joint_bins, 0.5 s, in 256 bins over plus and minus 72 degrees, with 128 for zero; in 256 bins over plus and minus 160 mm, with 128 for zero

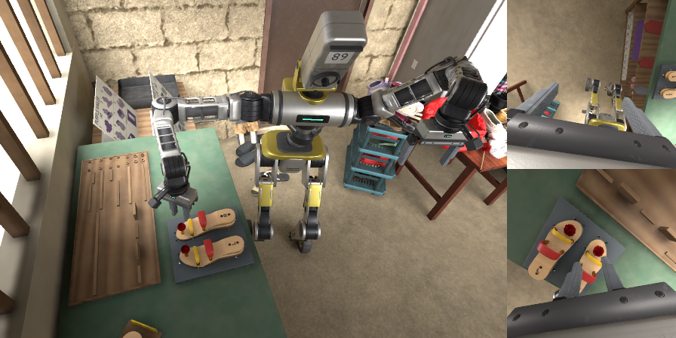R joints 106 82 -102 100 -89 91 43, 397 -447 954, 5 -1 -100, -42 -91 -1, 34. L joints 155 33 -131 80 139 -103 33, 412 231 1230, 0 0 -100, 0 -100 0, 110. Torso joints 377. Base. Camera 983 -289 1787, -69 7 -72, 4 100 6

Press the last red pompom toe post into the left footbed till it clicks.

141 166 131 158 125 146 121 78 128 128 128 128 128 128 128 255 128 128 128 128
